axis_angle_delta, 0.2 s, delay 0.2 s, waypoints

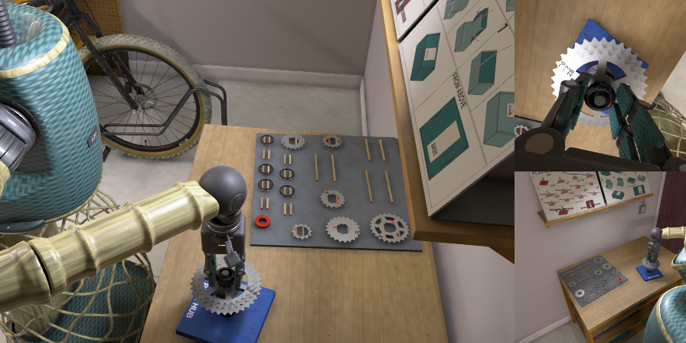R 611 -344 158, -1 0 -100, -99 -12 1, 38. Camera 766 -997 1044, -10 73 -67, 99 15 1

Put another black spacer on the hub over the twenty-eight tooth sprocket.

position: 0.0 0.0 -1.5; gripper: 2.8
